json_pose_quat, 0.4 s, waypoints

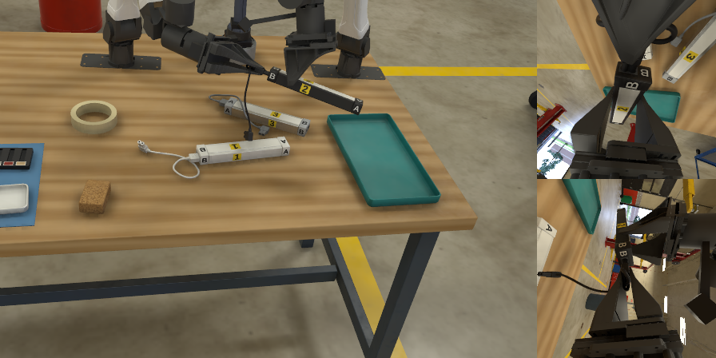R 401 -3 186, 59 81 -6, -27 26 92, 10. L 417 67 178, 37 13 -92, -90 30 -32, 39. Camera 1529 -187 815, -77 16 -62, 12 99 12
{"right": {"position": [0.401, -0.003, 0.186], "rotation": [0.333, 0.088, 0.722, 0.600], "gripper": 0.010}, "left": {"position": [0.417, 0.067, 0.178], "rotation": [0.191, -0.587, 0.785, -0.058], "gripper": 0.039}}

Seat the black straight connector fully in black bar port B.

{"right": {"gripper": 0.000}, "left": {"position": [0.417, 0.066, 0.178], "rotation": [0.191, -0.587, 0.784, -0.059], "gripper": 0.029}}
